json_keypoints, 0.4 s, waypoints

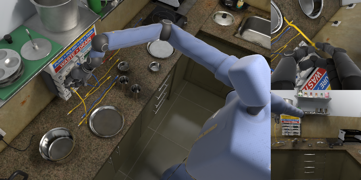R 922 128 408, 51 38 -77, 49 61 62, 0, tips 0 -13 171, 15 7 175, -15 -26 119. Base. Camera 200 567 1502, 30 -47 -83, -84 -54 0
{"arm": {"points": [861.5, 82.2, 500.9, 917.6, 121.5, 401.9, 927.4, 133.7, 414.3], "thumb": [0.0, -13.5, 170.8], "index": [15.2, 6.5, 174.7], "middle": [-15.2, -25.7, 119.1]}, "base": [0.0, 0.0, 0.000]}

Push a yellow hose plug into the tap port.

{"arm": {"points": [853.9, 55.9, 522.3, 909.2, 100.2, 424.9, 919.7, 111.2, 437.9], "thumb": [0.0, -1.8, 164.2], "index": [15.2, -12.0, 164.9], "middle": [-15.2, -26.0, 119.3]}, "base": [0.1, 0.0, 0.000]}
